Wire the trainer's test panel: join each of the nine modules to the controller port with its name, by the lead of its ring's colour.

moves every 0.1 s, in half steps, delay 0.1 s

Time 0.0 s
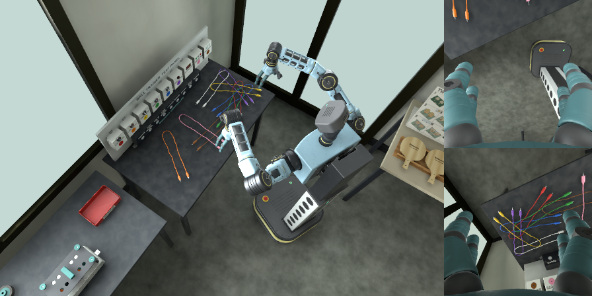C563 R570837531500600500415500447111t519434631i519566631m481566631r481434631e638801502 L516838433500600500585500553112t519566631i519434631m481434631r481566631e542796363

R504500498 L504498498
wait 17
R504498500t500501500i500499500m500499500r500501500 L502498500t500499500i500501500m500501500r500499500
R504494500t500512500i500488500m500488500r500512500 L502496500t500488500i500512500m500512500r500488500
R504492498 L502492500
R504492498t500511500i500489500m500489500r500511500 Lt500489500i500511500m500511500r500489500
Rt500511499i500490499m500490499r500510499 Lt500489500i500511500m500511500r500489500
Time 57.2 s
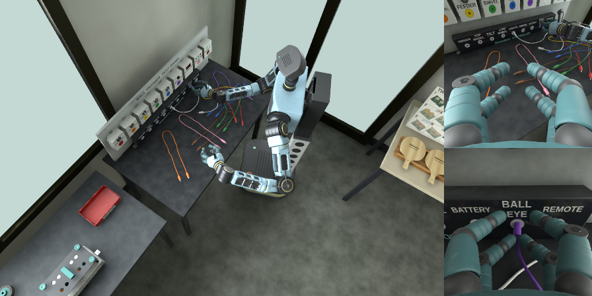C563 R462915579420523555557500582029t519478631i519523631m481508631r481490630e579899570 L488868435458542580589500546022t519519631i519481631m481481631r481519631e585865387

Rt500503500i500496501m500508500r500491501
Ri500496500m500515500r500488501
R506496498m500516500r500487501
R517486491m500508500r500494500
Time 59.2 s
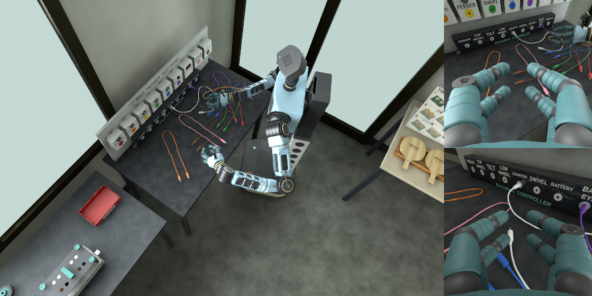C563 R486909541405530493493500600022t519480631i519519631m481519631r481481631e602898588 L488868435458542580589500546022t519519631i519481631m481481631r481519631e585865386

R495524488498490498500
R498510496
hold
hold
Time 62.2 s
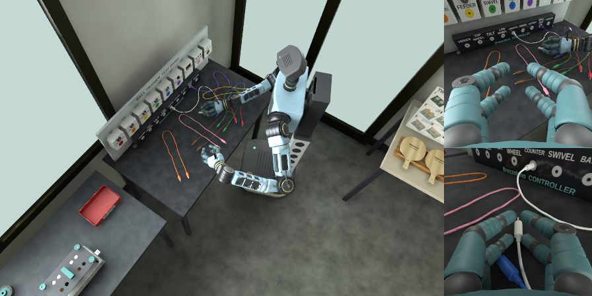C563 R478925537406531487486500599002t519491631i519510631m481511631r481485632e596899582 L488868435458542580589500546022t519519631i519481631m481481631r481519631e585865386

Rt500506500i500495500m500495500
Rt500506499i500494499m500495500
Ri500493499m500495500
Rt500504498i500495498m500498499r500503499
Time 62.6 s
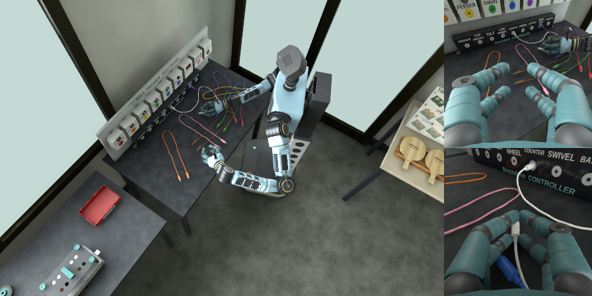C563 R478925537406531487486500599000t519496632i519509633m481506631r481485632e596899582 L488868435458542580589500546022t519519631i519481631m481481631r481519631e585865386

Rt500510495i500485493m500489494r500513495
Rt500518490i500474485m500478487r500525488
Rt500525484i500464475m500469478r500535479
R502502502i500464474m500469477r500534479
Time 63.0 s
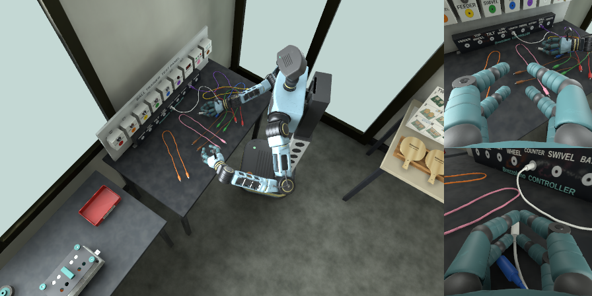C563 R478925537406531487486500599000t519497632i519508632m481504631r481486631e596899582 L488868435458542580589500546022t519519631i519481631m481481631r481519631e585865386

hold
hold
R502478502
R502452504
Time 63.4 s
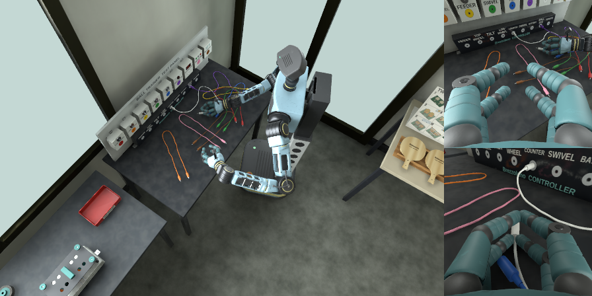C563 R478925537406531487486500599000t519498631i519507632m481503630r481487631e596899582 L488868435458542580589500546022t519519631i519481631m481481631r481519631e585865386

R503416512500500502500e485484543
R506392522e482476557
R507378539500502502500e481470567
R511376551500504500500e484468565
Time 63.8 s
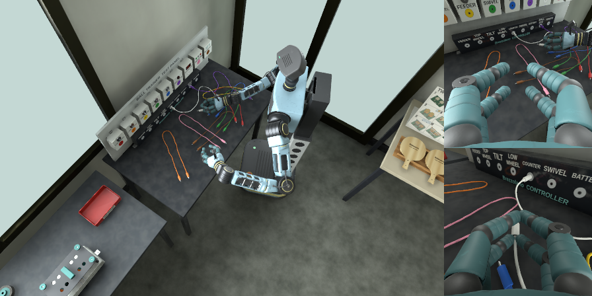C563 R478915539406531488487500599000t519498631i519507632m481503630r481488631e594898587 L488868435458542580589500546022t519519631i519481631m481481631r481519631e585865386

R512384559500516502500e491478541
R512394561500530502500e493494510
R512410557500542504500e494510478
R510422555500548504500e487518457
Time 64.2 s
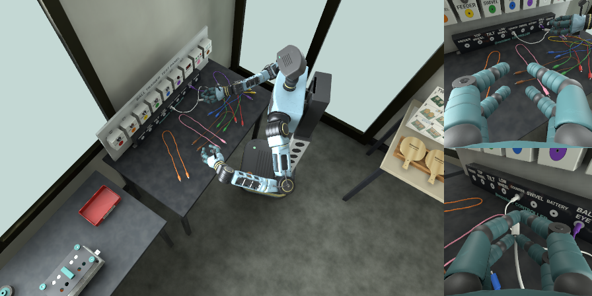C563 R479897547405531493493499600000t519498631i519507632m481503630r481488631e593894595 L488868435458542580589500546022t519519631i519481631m481481631r481519631e585865386

R507430551500550504500e480522446
R505436550500552504500e472520442
R500440552500552506500e462516439
R494446554502554506500e454512441
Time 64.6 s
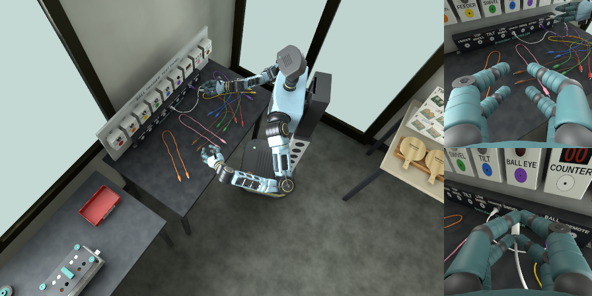C563 R480886555406529517517500598000t519498631i519507632m481503630r481488631e590896589 L488868435458542580589500546022t519519631i519481631m481481631r481519631e585865386

R484454559502552504500
R470466562502550504500
R458484559502542502500
R452498551502534502500
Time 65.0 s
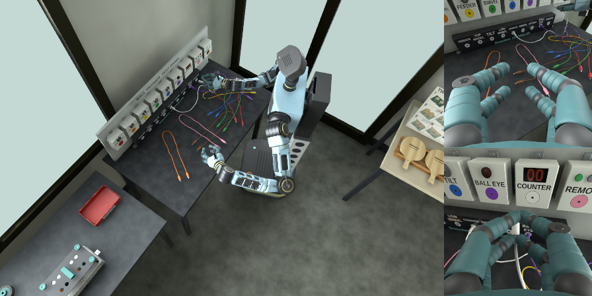C563 R478878564413527541543500590000t519498631i519507632m481503630r481488631e583898581 L488868435458542580589500546022t519519631i519481631m481481631r481519631e585865386

R464506536
R479504521500512502500
hold
hold
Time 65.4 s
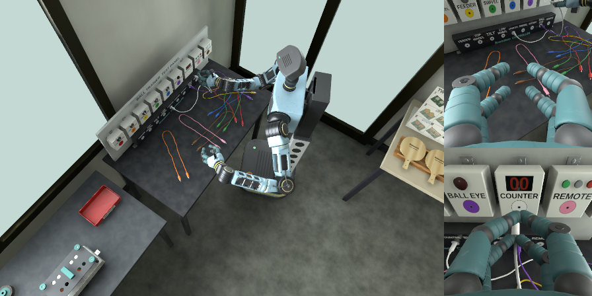C563 R472878571420526554556499583000t519498631i519507632m481503630r481488631e576896576 L488868435458542580589500546022t519519631i519481631m481481631r481519631e585865386

hold
R502500500
hold
Rt500508494i500484491
Rt500492498i500506499m500480488r500521489
hold
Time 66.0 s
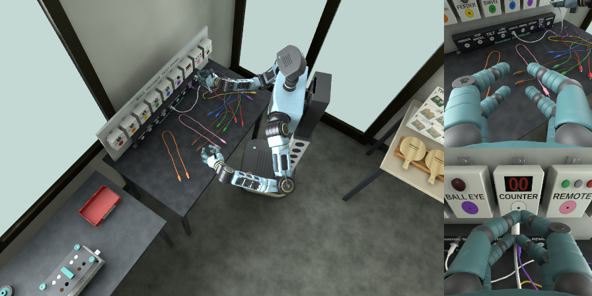C563 R472879571420526554556500583000t519498631i519508632m481503630r481488631e576896576 L488868435458542580589500546022t519519631i519481631m481481631r481519631e585865386

Rt500489500
Rt500486501i500506499
Rt500488501i500506499
Rt500492501i500507500m500485492r500516493
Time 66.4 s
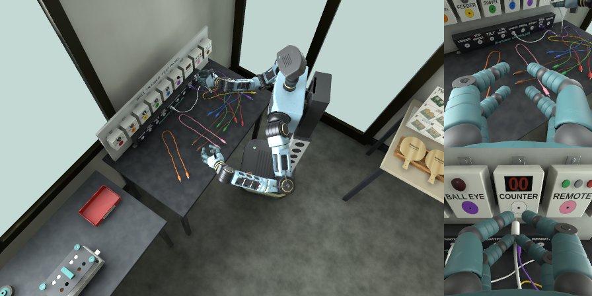C563 R472879571420526554556500583011t519485630i519513631m481504630r481487631e576896576 L488868435458542580589500546022t519519631i519481631m481481631r481519631e585865386

hold
hold
hold
R493498512498500498500
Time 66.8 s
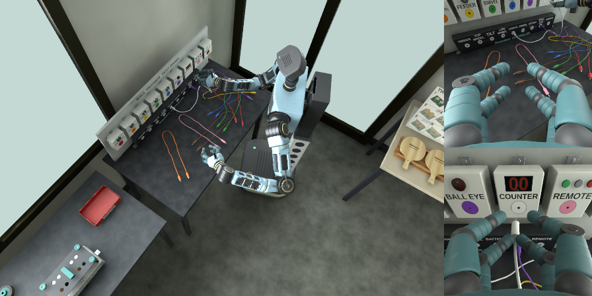C563 R472879571420526554556500583025t519478631i519520631m481504631r481487631e576896576 L488868435458542580589500546022t519519631i519481631m481481631r481519631e585865386

R484498523496498496500
R476498530496498494500
R474500532496498494500e481488515
R478500527
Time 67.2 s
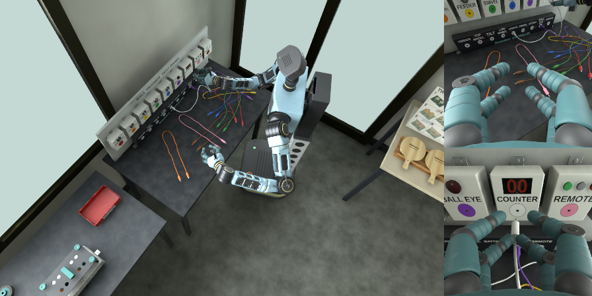C563 R469879574420528553556500583026t519478631i519520631m481504631r481487631e575896577 L488868435458542580589500546022t519519631i519481631m481481631r481519631e585865386

R483498521
R487498515498500500500
R489498511
R491498507
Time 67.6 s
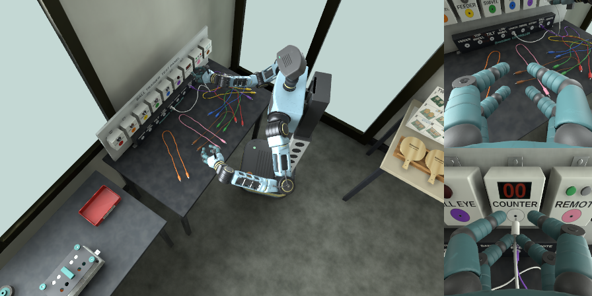C563 R466879577421530553556500583026t519478631i519520631m481504631r481487631e572894578 L488868435458542580589500546022t519519631i519481631m481481631r481519631e585865386

R491500507
R493500508
R493500508
hold
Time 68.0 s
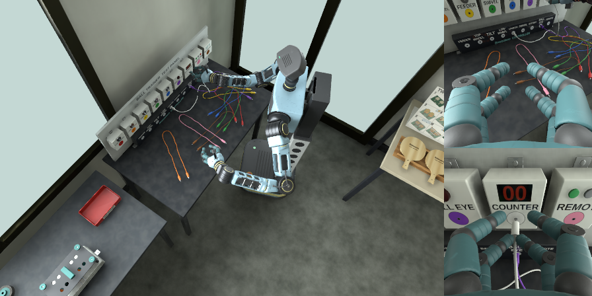C563 R464879578421530553555500583026t519478631i519520631m481504631r481487631e571894578 L488868435458542580589500546022t519519631i519481631m481481631r481519631e585865386

hold
hold
R495502508
R491502511
R487502513
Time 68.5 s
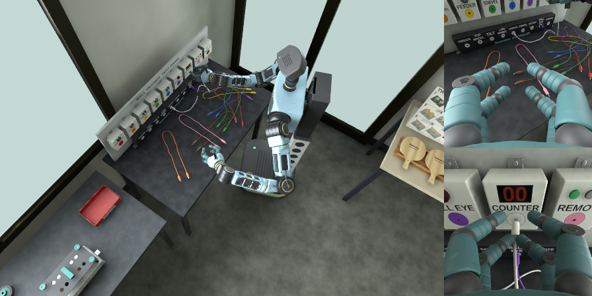C563 R464879578421530553555500583026t519478631i519520631m481504631r481487631e571894578 L488868435458542580589500546022t519519631i519481631m481481631r481519631e585865386

R485502515
R483502515
R481502517
R477504520
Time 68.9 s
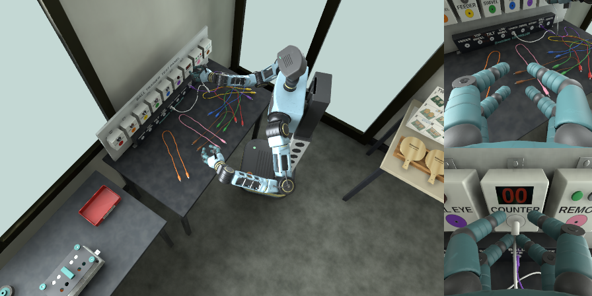C563 R462879579421530553555500583026t519478631i519520631m481504630r481487631e570893578 L488868435458542580589500546022t519519631i519481631m481481631r481519631e585865386

R479506519
R481506519
R483504517
R495502508i500503500
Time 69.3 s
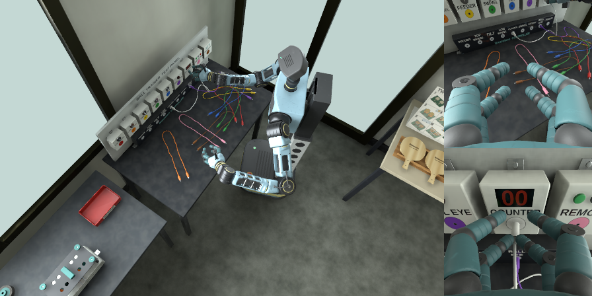C563 R461879580421531552555500583026t519478631i519520631m481504630r481487630e569893578 L489868435458542580589500546022t519519631i519481631m481481631r481519631e585865386

R508498501e506502504
R508498499
R508498499
hold
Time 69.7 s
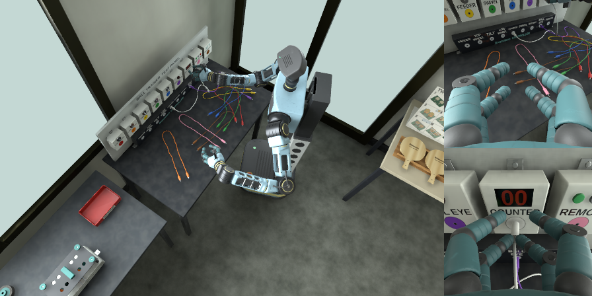C563 R462879580421531552555500583028t519478631i519522631m481503630r481486631e570893579 L488868435458542580589500546022t519519631i519481631m481481631r481519631e585865386

Rr500515494
hold
hold
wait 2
Rt500503500i500496500m500519501r500494500
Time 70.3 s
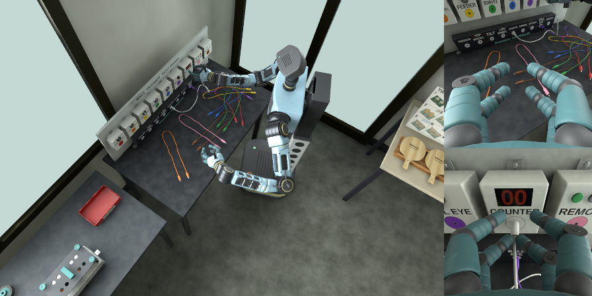C563 R462879580421530553555500583029t519478631i519523631m481503630r481486631e570893579 L488868435458542580589500546022t519519631i519481631m481481631r481519631e585865387

Rm500522500r500493500
R515492493t500503500i500497500m500523500r500492500
R533484480m500508500r500496500
R554476466498494498500m500499500r500500501
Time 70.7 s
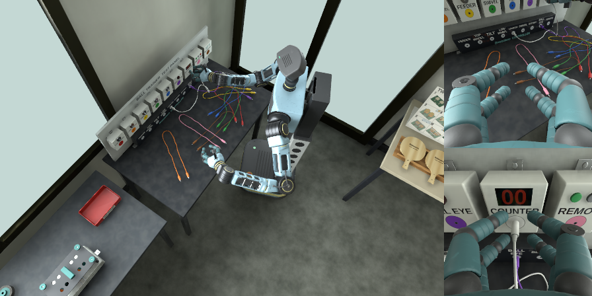C563 R463878579421530553555500583022t519481631i519519631m481523631r481480631e570893579 L488868435458542580589500546022t519519631i519481631m481481631r481519631e585865386

R573470455496486494500m500495500r500502500
R577470453495476490500e537512513
R573474457491466483500e533508522
R562480466490460477500e524502528
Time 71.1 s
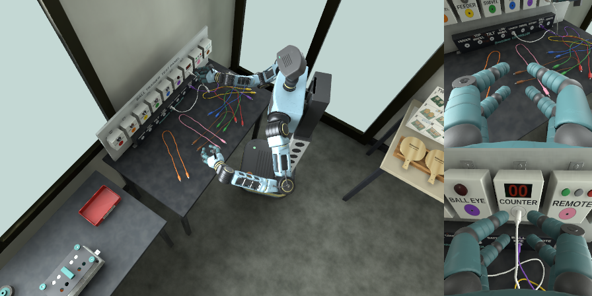C563 R473874572418533546549500587022t519481631i519519631m481520631r481481631e575895578 L488868435458542580589500546022t519519631i519481631m481481631r481519631e585865386

R556486474490458473500e518498529
R551490483490458471500
R551492493492456469500
R550492505494454472500
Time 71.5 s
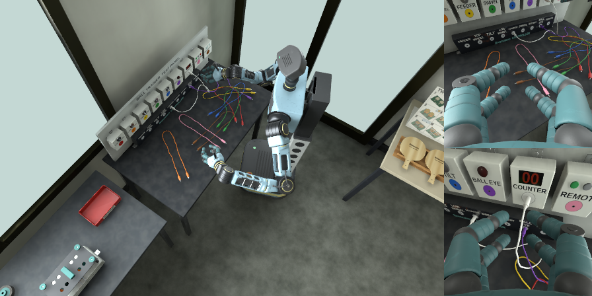C563 R481872568415547526529500596022t519481631i519519631m481519631r481481631e578895583 L488868435458542580589500546022t519519631i519481631m481481631r481519631e585865386

R549492515496452474500
R550492525497452480500
R550492531499450486500
R552494536498448494500
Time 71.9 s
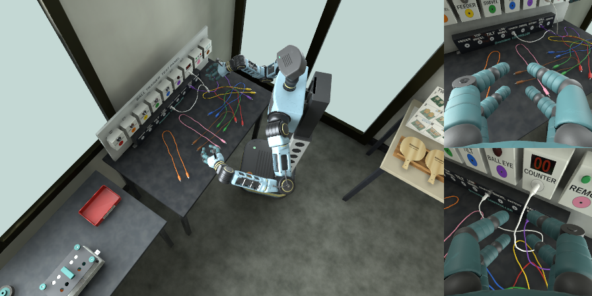C563 R488872569419558504505500600022t519481631i519519631m481519631r481481631e581894589 L488868435458542580589500546022t519519631i519481631m481481631r481519631e585865386

R552494538500448502500
R551494540497448510500
R549494541497450516500
R549494545495452520500
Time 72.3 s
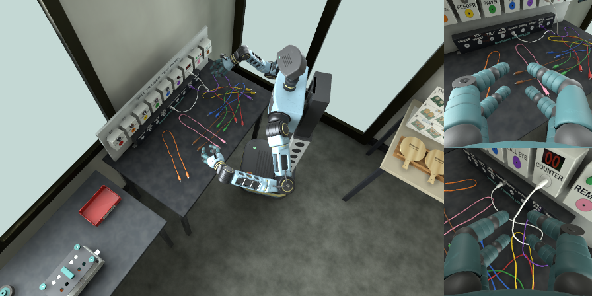C563 R496871574421558481477500597022t519481631i519519631m481519631r481481631e591893596 L488868435458542580589500546022t519519631i519481631m481481631r481519631e585865386

R551496548493454522500
R554496554491454521500
R560494558489452519500
R571492571491458515500
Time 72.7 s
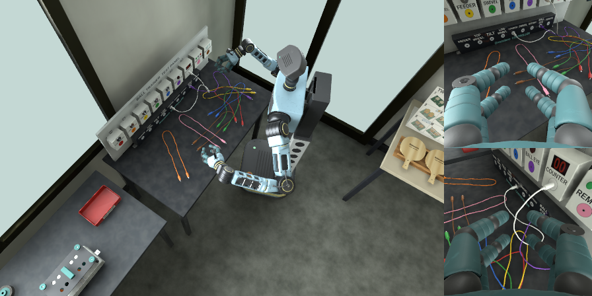C563 R504871581423548459453500588022t519481631i519519631m481519631r481481631e603893597 L488868435458542580589500546022t519519631i519481631m481481631r481519631e585865386

R587490584493470510500
R598490593496482506500
R604490597
R598492593
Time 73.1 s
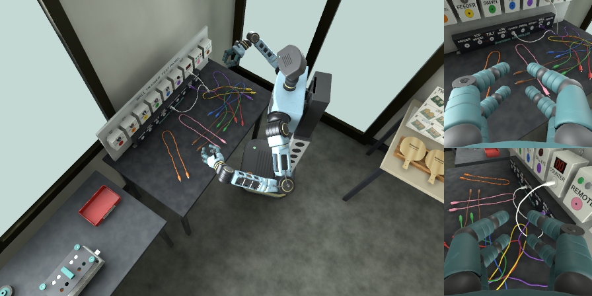C563 R516869594427542446440500580022t519481631i519519631m481519631r481481631e611892598 L488868435458542580589500546022t519519631i519481631m481481631r481519631e585865386

R587494582
R566494561
R542498537
hold
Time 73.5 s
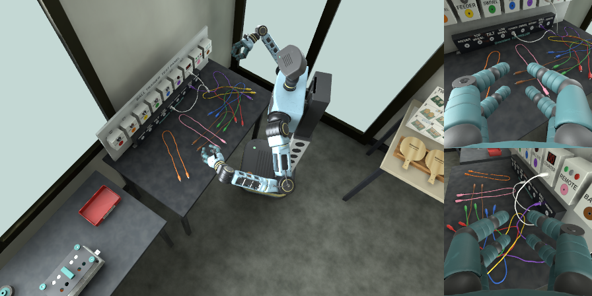C563 R529868606428542445439500579022t519481631i519519631m481519631r481481631e616891598 L488868435458542580589500546022t519519631i519481631m481481631r481519631e585865386

hold
hold
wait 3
R500500498
hold
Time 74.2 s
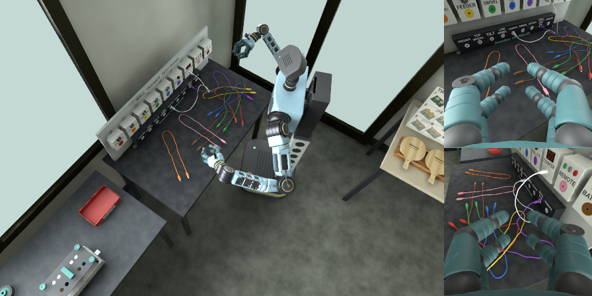C563 R531868607428542445439500579022t519481631i519519631m481519631r481481631e617890598 L488868435458542580589500546022t519519631i519481631m481481631r481519631e585865386

hold
hold
hold
B502505500
B506516500
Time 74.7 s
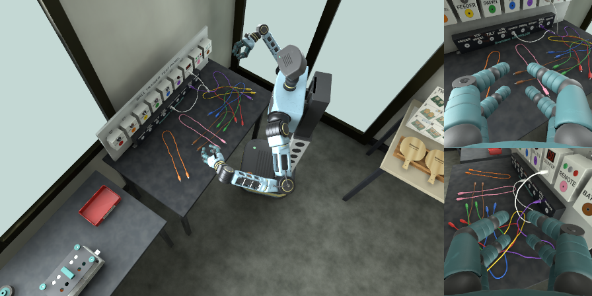C563 R530868607428542445439500579022t519481631i519519631m481519631r481481631e617890598 L488868435458542580589500546022t519519631i519481631m481481631r481519631e585865386

R500498496 B512530499
B516539499
B516540500
B512530500
